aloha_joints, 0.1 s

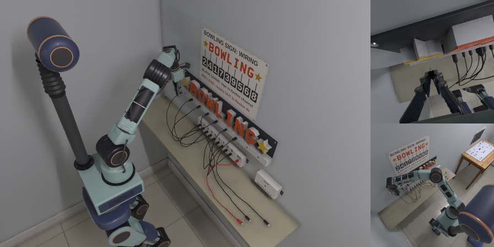R joints -5 42 46 81 -39 65 56, 550 307 236, 17 0 -99, 1 -100 0, 13. Torso joints 375. Base. Camera -145 -784 1205, 41 60 -68, 83 -56 1
[-0.085, 0.729, 0.794, 1.406, -0.683, 1.129, 0.977, 0.09, 0.375, 0.000, 0.000, 0.000]

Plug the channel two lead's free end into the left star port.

[-0.087, 0.735, 0.790, 1.397, -0.689, 1.127, 0.970, 0.00, 0.375, 0.000, 0.000, 0.000]
